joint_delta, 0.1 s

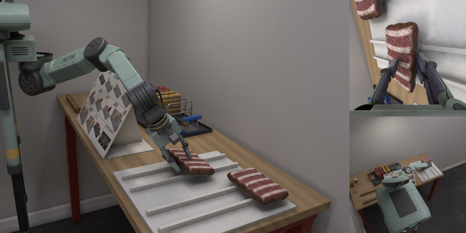R joints 48 117 129 57 78 80 -9, 582 -615 56, 53 2 -85, -85 -3 -53, 43. Torso joints 613. Base. Camera 165 -1387 505, 42 84 -34, 90 -43 5

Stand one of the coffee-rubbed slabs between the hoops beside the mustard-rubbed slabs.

R493492474485504517516491 B500500500
